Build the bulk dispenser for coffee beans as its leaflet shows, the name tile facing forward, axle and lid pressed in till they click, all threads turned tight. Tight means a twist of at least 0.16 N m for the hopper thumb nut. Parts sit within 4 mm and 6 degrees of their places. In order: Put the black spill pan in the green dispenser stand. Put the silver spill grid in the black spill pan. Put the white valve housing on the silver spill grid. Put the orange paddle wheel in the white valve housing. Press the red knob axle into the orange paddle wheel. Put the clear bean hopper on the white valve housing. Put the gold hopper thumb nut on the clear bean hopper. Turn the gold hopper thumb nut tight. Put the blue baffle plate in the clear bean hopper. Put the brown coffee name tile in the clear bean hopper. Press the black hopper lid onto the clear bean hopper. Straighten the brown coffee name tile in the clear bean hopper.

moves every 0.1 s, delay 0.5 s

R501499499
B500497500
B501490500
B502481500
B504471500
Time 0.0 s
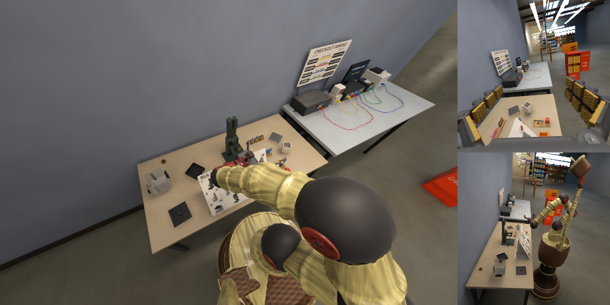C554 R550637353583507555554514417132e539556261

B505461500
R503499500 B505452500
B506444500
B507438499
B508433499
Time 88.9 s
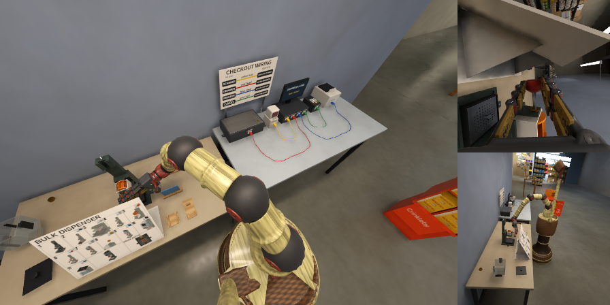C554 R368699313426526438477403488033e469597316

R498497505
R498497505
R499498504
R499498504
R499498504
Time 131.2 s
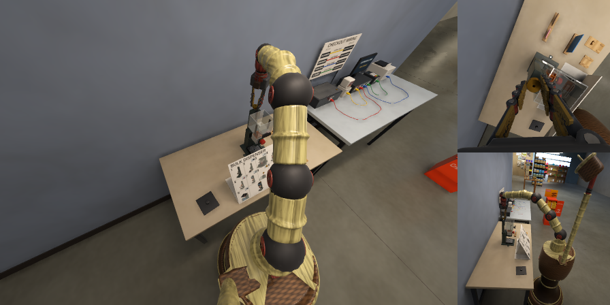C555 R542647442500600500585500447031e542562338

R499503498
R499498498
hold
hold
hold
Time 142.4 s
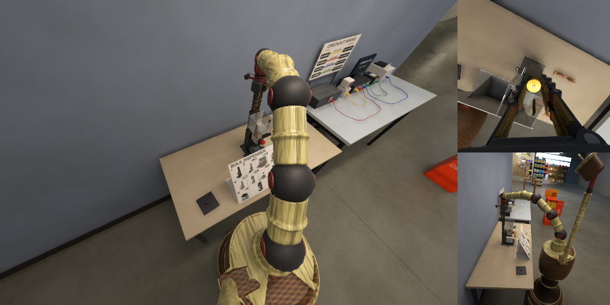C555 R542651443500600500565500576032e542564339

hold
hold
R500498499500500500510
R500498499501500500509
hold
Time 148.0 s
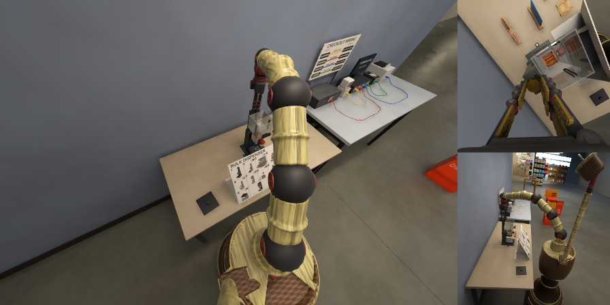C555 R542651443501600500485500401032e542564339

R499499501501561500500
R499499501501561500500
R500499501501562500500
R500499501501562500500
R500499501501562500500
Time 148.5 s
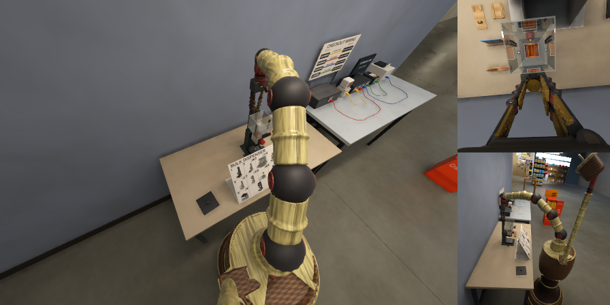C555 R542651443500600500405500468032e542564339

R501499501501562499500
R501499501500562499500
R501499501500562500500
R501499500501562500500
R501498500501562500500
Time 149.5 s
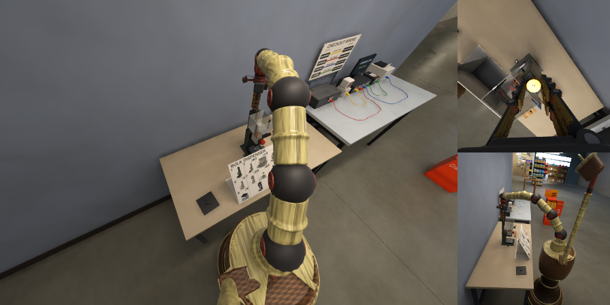C555 R542651443500600500527500596032e542564339

hold
hold
hold
hold
R500498499500500500510
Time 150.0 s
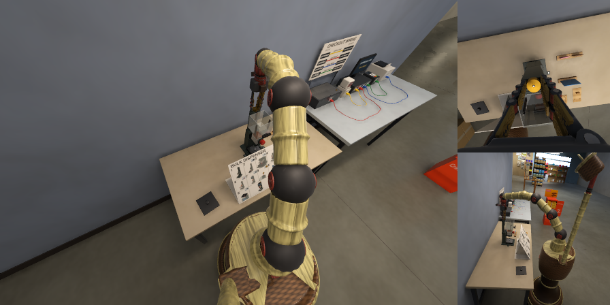C555 R542651442500600500594500533032e542564338

R500498499500500500509
hold
hold
hold
hold
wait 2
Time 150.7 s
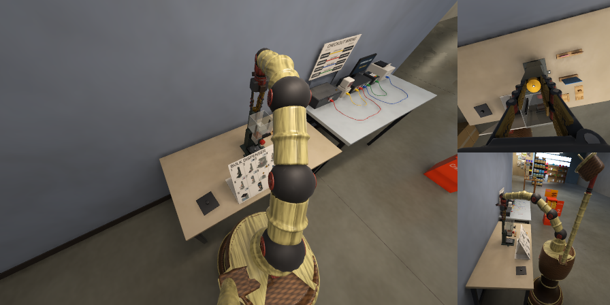C555 R542651442500600500595500530032e542564338

R500498498500487500500
R500499498501464500500
R500499498501446500500
R499498498500439500500
R499497498500438499500
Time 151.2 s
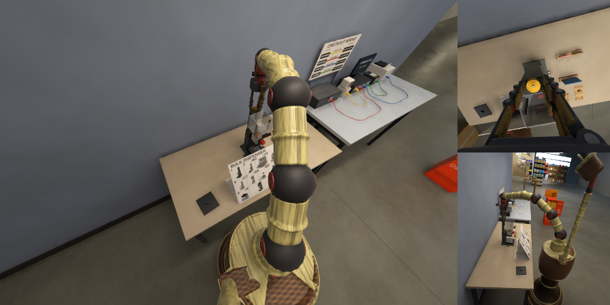C555 R542651442500600500595500530041e542564338

R499498499501438500500
R499498498501439500500
R500498498500439500500
R500498498500439500500
R500498499500439500500
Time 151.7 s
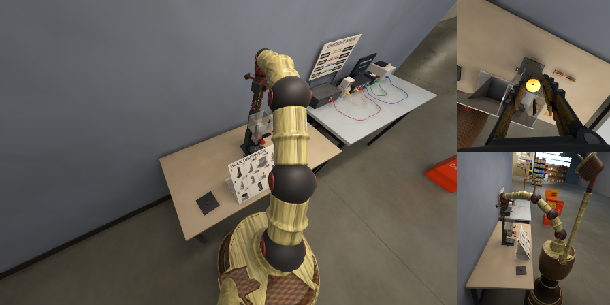C555 R542651442500600500558500582041e542564338

R500498499500438500500
R500498498501438500500
R499499498501439500500
R499498498501439500500
R499498499500439499500
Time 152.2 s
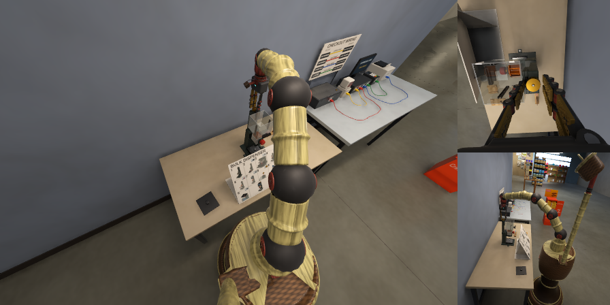C555 R542651442500600500445499584041e542564338

R500498499500439499500
R500498499500438500500
R500498498501438500500
R500498498501439500500
R499498498500439500500
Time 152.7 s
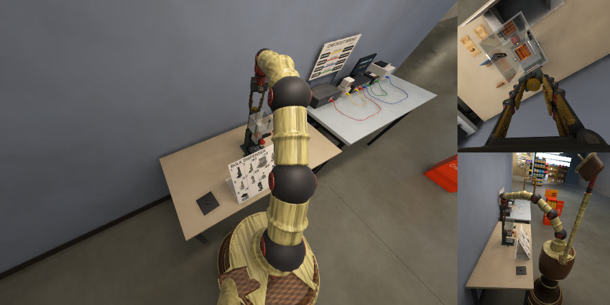C555 R542651442500600501400500490041e542564338

R499498499500439500500
R499499499501438500500
R500499498501438500500
R500497498501439500500
R500497498500439500500
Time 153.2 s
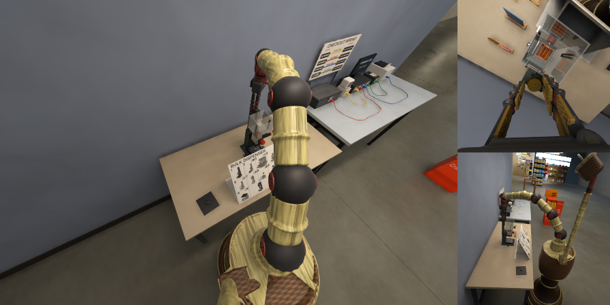C555 R542651442500600501462501407041e542564338

R499498498500439500500
R499499499500452500486
R499499499501475500500
R500498498
R500498497500499500500
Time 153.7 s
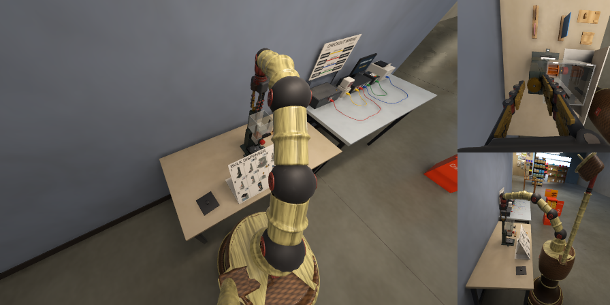C555 R542651442500600501565501424041e542564338

hold
hold
hold
hold
R500498499500513500493
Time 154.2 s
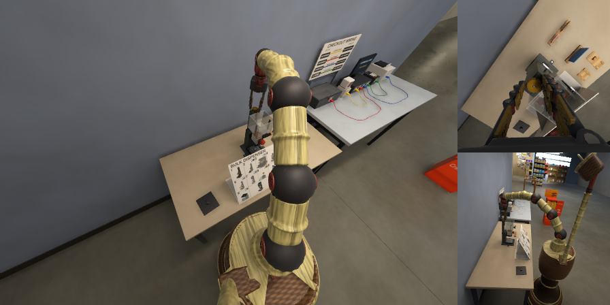C555 R542651442500600501595500469039e542564338

R500498499500536500504
R499498499500554499500
R499498499500561499500
R499498499500562500500
R499498499500562500500
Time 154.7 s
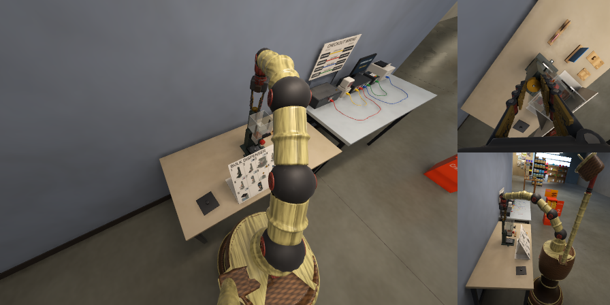C555 R542651442500600500595500468032e542564338

R499498499500562500500
R499498500500562500500
R499498500500562500500
R499498500500562500500
R499498500501562500500
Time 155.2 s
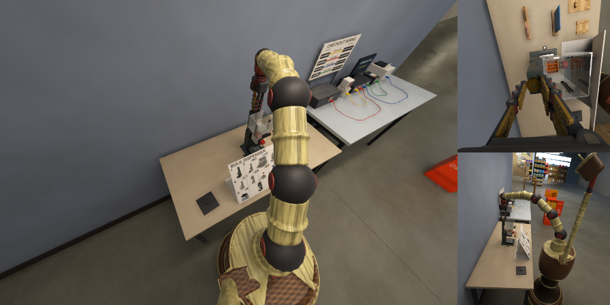C555 R542651442500600500528500404032e542564338

R499498500501562500500
R499498500501562500500
R499498500501562500500
R499498500501561500500
R499498500501561500500
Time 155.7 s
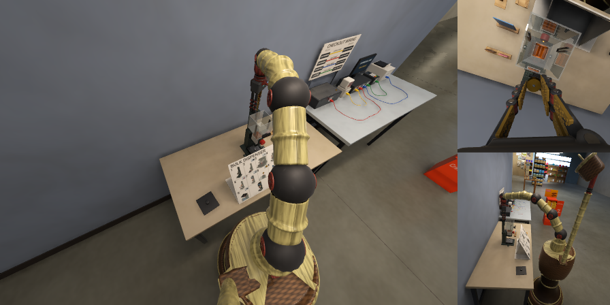C555 R542651442501600500428500431032e542564339

R500498500501562500500
R500498500501562500500
R500498501501562500500
R500498501500562500500
R500498501500562500500
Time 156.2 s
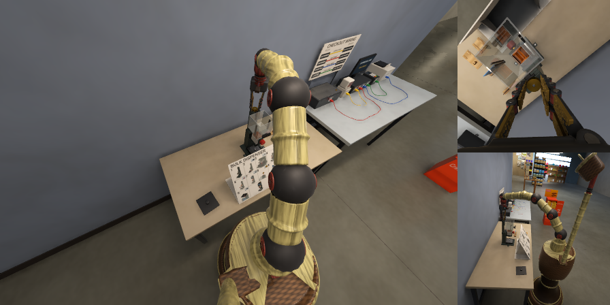C555 R542651442500600500405500531032e542564339

R500498500501562500500
R500498500501562500500
R500498500501562500500
R500498500500562499500
R500498500500562499500
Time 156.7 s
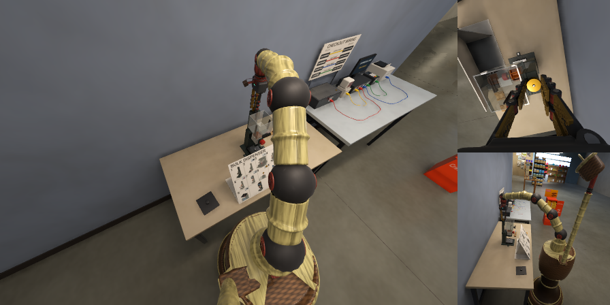C555 R542651443500600500484500599032e542565339

R500498500500549500500
R500498500501525500500
hold
R500498500501501500500
hold
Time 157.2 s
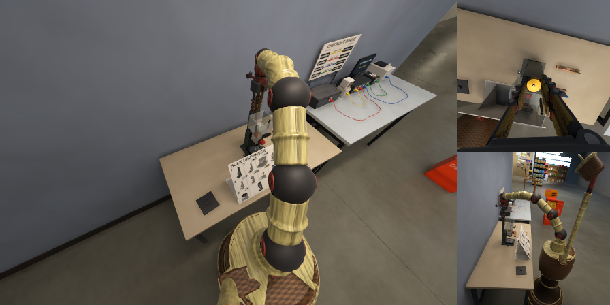C555 R542651442500600500580500560032e542564339

hold
R500498499500500500500
hold
hold
hold
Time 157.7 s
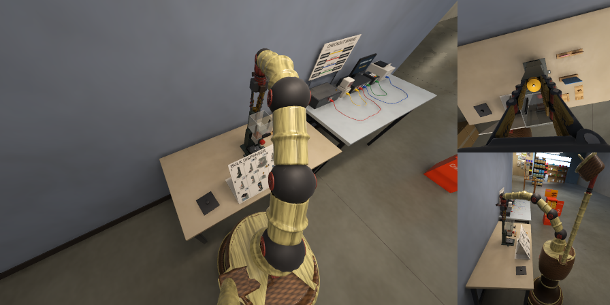C555 R542651442500600500595500530032e542565339

R500498498500499500510
R500498498500499500509
hold
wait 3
R499499499501491500500
R499498500501468500500
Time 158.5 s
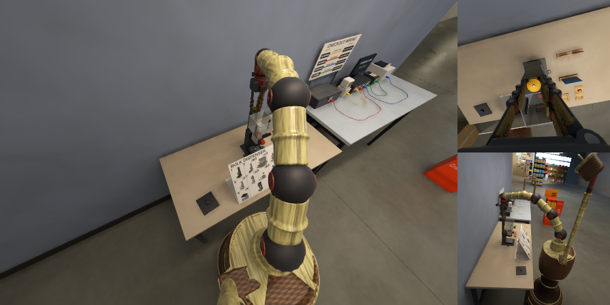C555 R542651442500600499595500531032e542565338

R500498499501448500500
R500498499501439500500
R500498498501437500500
R499498499501437500500
R499498498500437500500
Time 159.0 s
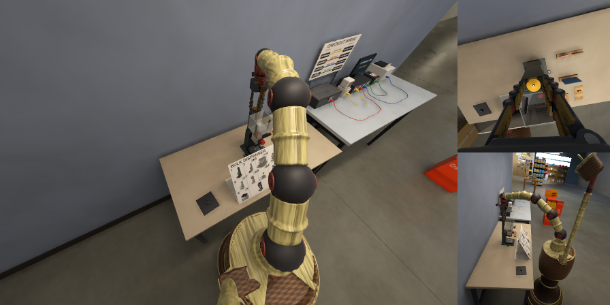C555 R542651442500600500594500535041e542564338

R500498498500437500500
R500498499500437500500
R500498499501437500500
R499498498501437500500
R500498498500437500500
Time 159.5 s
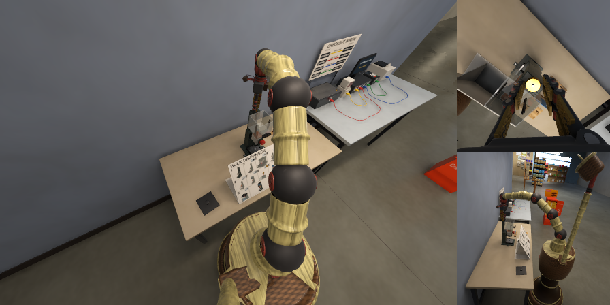C555 R542651442500600501519499598041e542564338

R500498498500437499500
R500499499500437499500
R499498498501437500500
R499498498500437500500
R500498498500437500500
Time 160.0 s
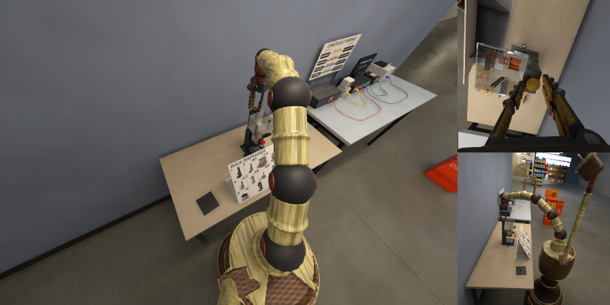C555 R542651442500600501420499561041e542564338

R499498499500437500500
R499498499501437500500
R499498499501437500500
R500498498501437500500
R500498498500437500500
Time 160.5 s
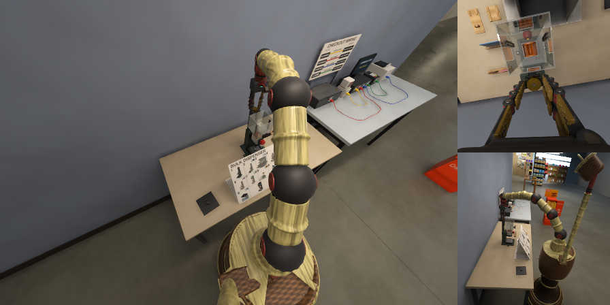C555 R542651442500600501411500455041e542564338

R500498498500446500486
R499499499500469500500
hold
R500498498
hold
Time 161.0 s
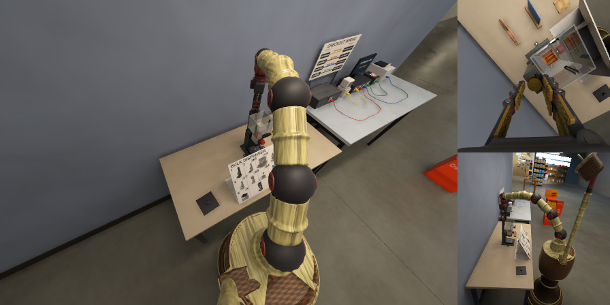C555 R542651442500600501501501400041e542564338

R500498498
hold
hold
R499498499501500500493
R499498499501500500504
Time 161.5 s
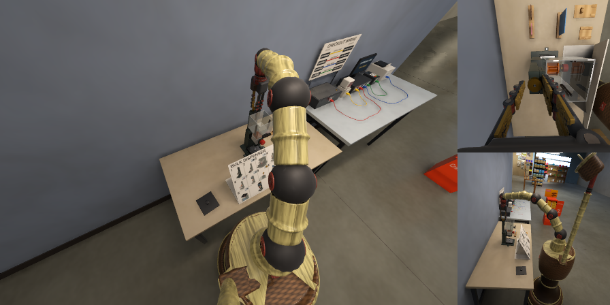C555 R542651442500600500549500413038e542564338

R499498499500509500500
R499498499500531500500
R499498499500551500500
R499498500500561500500
R499498500500563500500
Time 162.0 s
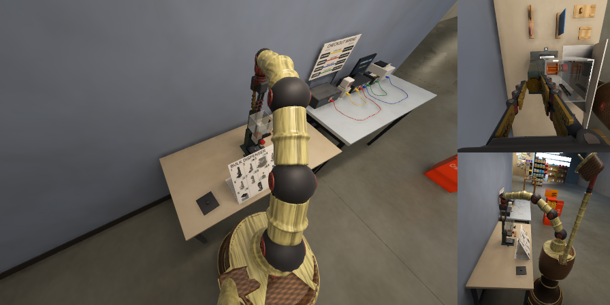C555 R542651442500600500549500413032e542564338

R499498500500563500500
R499498500500562500500
R499498500500562500500
R499498501500563500500
R499498501501563500500
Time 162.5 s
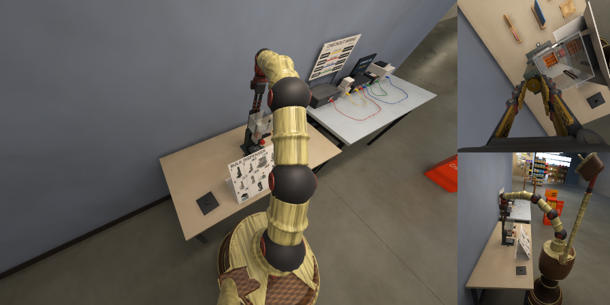C555 R542651442500600500491500400032e542564338

R499498501501563500500
R499498501501563500500
R500498501501563500500
R500498501501562500500
R500498501501559500500
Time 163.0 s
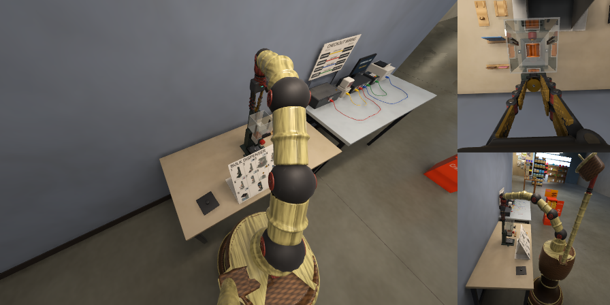C555 R542651442500600499407500462032e542565339

R500498500501550499500
R499498499501538500500
R499498500501528500500
R500498500501520500500
R500498500501514500500
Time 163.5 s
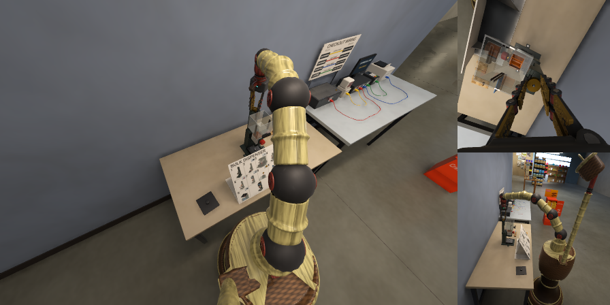C555 R542651443500600500424500564032e542565339

R500498500501509500500
R499498500
hold
hold
R499498500501507500500
